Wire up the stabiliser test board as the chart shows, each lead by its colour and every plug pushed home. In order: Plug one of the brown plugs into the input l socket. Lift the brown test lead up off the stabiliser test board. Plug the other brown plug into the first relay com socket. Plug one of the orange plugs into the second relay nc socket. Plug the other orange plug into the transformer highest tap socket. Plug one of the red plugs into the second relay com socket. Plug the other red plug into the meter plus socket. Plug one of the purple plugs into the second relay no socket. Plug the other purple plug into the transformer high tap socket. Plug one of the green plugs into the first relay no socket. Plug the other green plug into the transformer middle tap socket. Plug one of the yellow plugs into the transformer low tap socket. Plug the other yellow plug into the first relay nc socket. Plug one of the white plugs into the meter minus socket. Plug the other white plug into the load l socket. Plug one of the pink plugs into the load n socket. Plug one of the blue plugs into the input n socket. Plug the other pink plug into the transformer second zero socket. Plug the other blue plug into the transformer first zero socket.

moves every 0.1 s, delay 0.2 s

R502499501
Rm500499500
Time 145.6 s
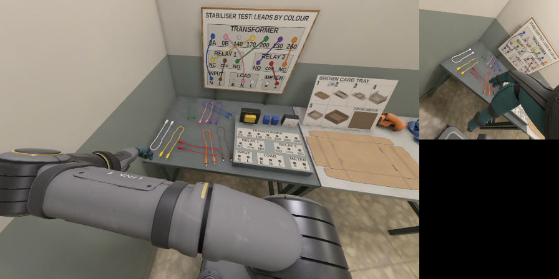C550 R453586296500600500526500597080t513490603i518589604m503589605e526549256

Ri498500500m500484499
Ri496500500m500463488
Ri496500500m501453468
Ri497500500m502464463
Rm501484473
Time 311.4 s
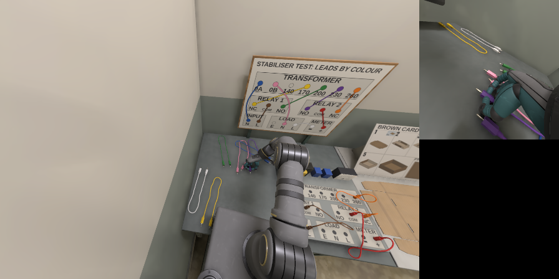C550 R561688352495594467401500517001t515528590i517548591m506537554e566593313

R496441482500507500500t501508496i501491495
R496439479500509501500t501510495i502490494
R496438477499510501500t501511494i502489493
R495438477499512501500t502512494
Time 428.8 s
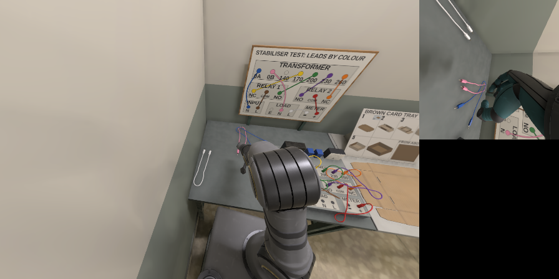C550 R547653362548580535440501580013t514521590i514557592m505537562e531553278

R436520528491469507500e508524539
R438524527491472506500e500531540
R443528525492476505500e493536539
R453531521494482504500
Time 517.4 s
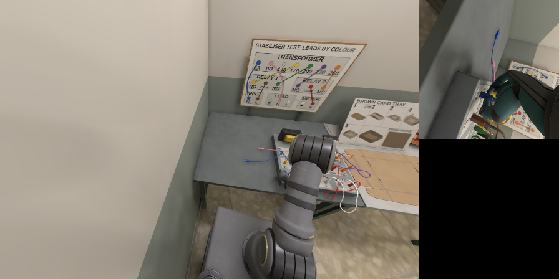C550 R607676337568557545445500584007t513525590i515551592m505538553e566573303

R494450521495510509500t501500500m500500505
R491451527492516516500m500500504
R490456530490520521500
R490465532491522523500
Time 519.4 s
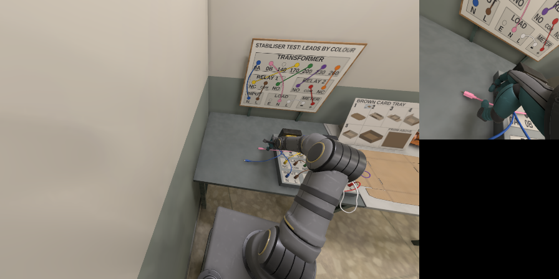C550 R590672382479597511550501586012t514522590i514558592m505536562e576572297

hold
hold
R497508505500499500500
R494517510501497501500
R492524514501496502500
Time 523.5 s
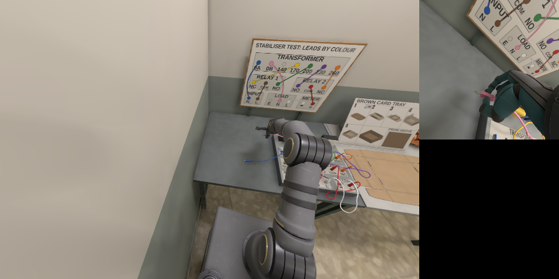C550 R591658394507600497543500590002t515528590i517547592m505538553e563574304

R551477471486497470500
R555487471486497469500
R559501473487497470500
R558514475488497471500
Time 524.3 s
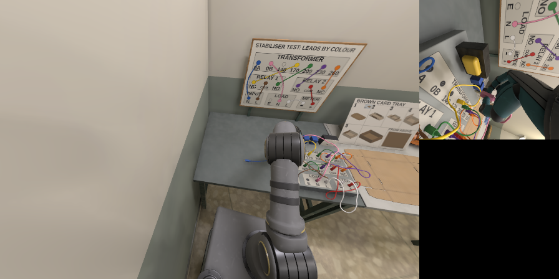C550 R628651376569567472537500593002t515528590i517547592m505538553e551575307

R501539499e494532512
R500530499e497524508
R500517499e499513504
Re500506502
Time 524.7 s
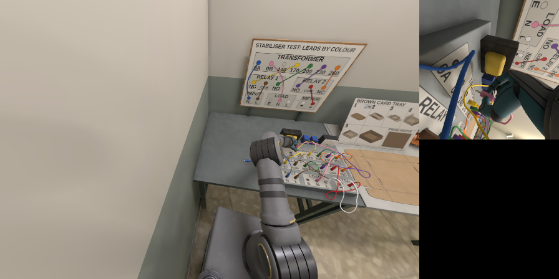C550 R630667375576558471536500593002t516528590i517547592m505538553e546590314

hold
hold
R500502501
R499504503
R499506503
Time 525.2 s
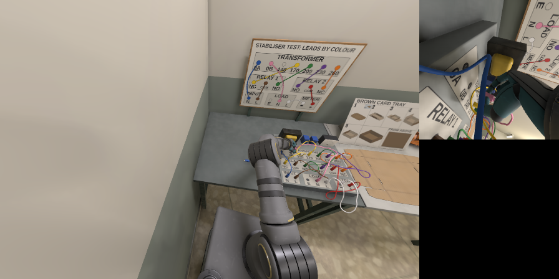C550 R630670375577558471535500594002t516528590i517547592m505538553e546594315

R499506501
R500506500
R500505500
R501504500
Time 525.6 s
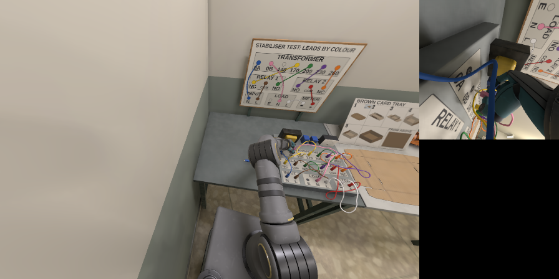C550 R630672376577558471535500594002t516528590i517547592m505538553e546595316

R502503500
R501502500
R500502500
R497502500
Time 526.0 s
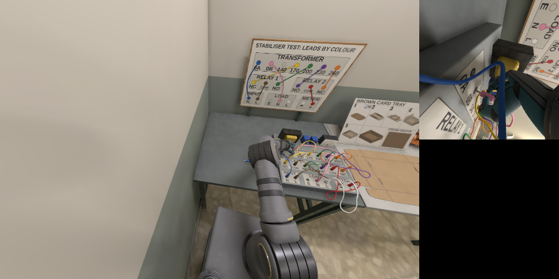C550 R630673376577558471535500594002t516528590i517547592m505538553e546597316

R495502500
R496502500
hold
hold
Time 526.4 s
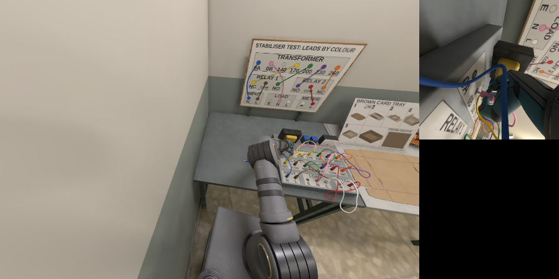C550 R629674376577558471535500594002t516528590i517547592m505538553e546597316

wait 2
Rt502517491i502484488
R500502499t503519489i503482485
R500503499t503521488i504480485
R500505500
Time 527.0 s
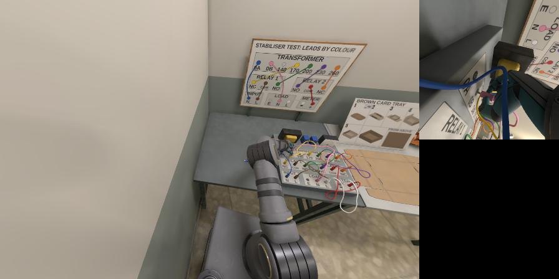C550 R629674376577558471535500594002t516528590i516547592m505538553e545597316

R501506500
R500507500
R500508500
R500509500
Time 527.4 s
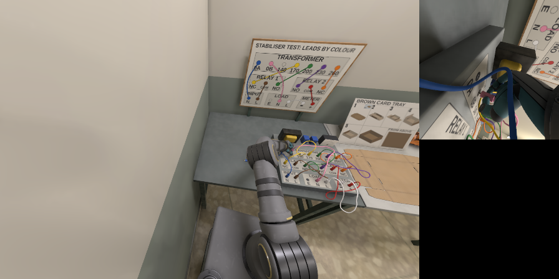C550 R629675376577557471535500594002t515528590i515547592m505537553e545598317

hold
hold
hold
R500506500
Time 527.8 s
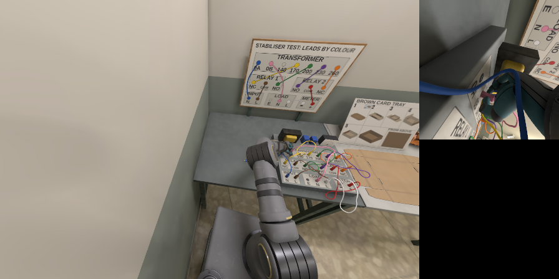C550 R629677376577557471535499594002t515528590i515547592m505538553e545599317

R500507500
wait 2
R500502499t504516492i504484489
R500499499500500500500t501506498i501494497
R500498499t500499500i500501500
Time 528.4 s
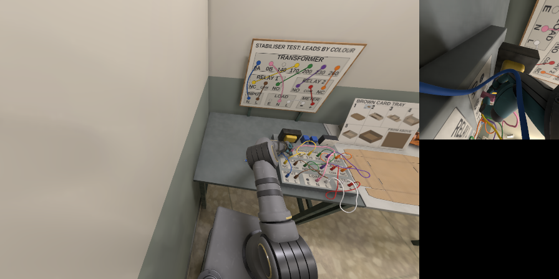C550 R629677376577557472535499594001t514528590i515547593m505538553e546600317

R500498499t500498500
R499498499t500497500i500502500
R497496501t500497500i500502499
R488489504t499494500i499506499m500500501
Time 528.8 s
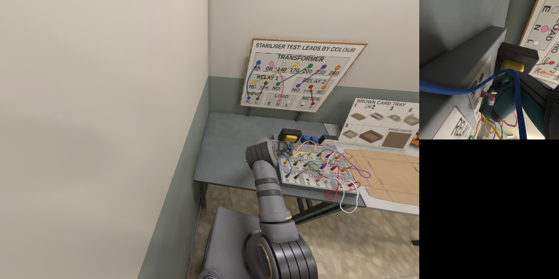C550 R628676376577558472535499594003t514527590i515549593m505538553e545599316

R477482509t500494501i499509499m500499505
R464472513t500497500i499506499m500499506
R455464515500500502500m500499506
R451457510503499510500m500500504
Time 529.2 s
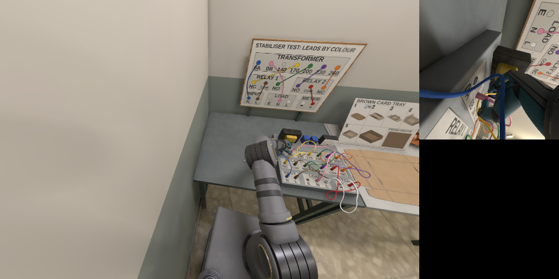C550 R624673377577557472535499594011t514522590i514555592m505537555e543596316

R452454503507498519500i500499500m500500503
R458455494510497528500
R464460487511496532500
R466471481511495534500
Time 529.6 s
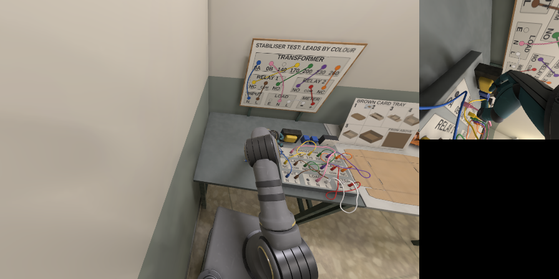C550 R607659381571566475534499594013t514521590i514558591m505536561e540581309

R466483479510495534500
R466497479510495535500
R468508480509496535500
R472518482509496534500
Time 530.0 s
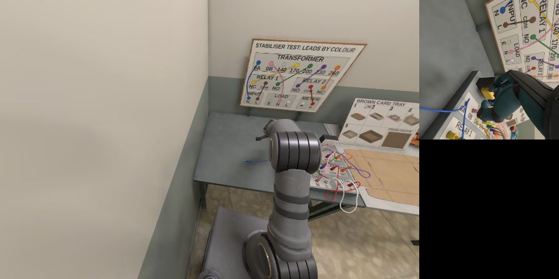C550 R593649376539591489529499596013t514521590i514557592m505536562e548561294

R476524484508496533500
R479533486508496533500
R482539487508496534500
R483541489508497533500
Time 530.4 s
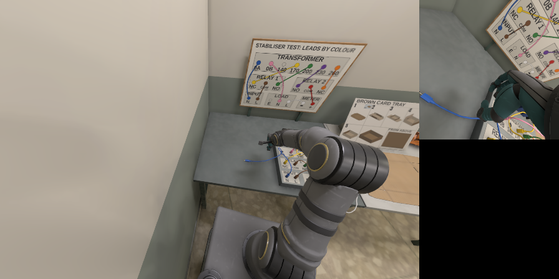C550 R580655369500600499523501597013t514521590i514557592m505536562e566557285

R485541491507497530500
R486536493506498521500
R488531494
R491520496502500505500
